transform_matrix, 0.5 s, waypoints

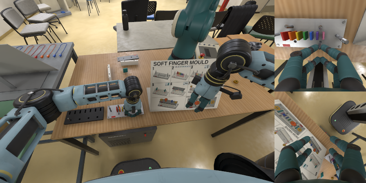R 328 -284 210, 0 0 -100, -72 69 0, 48, tips 19 -32 131, 19 32 131, -19 32 131, -19 -32 131. L 393 -20 53, 0 4 -100, 1 -100 -4, 3, tips 19 8 131, 19 -11 131, -19 -6 130, -19 6 130. Base. Camera 127 -12 592, 60 -8 -79, -13 -99 0
right matrix: -0.692 -0.722 -0.003 0.328 -0.722 0.692 0.003 -0.284 0.000 0.004 -1.000 0.210; gripper: 0.048; thumb: 0.019 -0.032 0.131; index: 0.019 0.032 0.131; middle: -0.019 0.032 0.131; ring: -0.019 -0.032 0.131
left matrix: 1.000 0.010 0.004 0.393 0.010 -0.999 0.036 -0.020 0.004 -0.036 -0.999 0.053; gripper: 0.003; thumb: 0.019 0.008 0.131; index: 0.019 -0.011 0.131; middle: -0.019 -0.006 0.130; ring: -0.019 0.006 0.130
base: 0.000 0.000 0.000

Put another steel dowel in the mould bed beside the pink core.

left matrix: 1.000 0.007 0.006 0.396 0.007 -0.999 0.049 -0.021 0.006 -0.048 -0.999 0.048; gripper: 0.001; thumb: 0.019 0.002 0.128; index: 0.019 -0.001 0.128; middle: -0.019 0.000 0.128; ring: -0.019 0.000 0.128
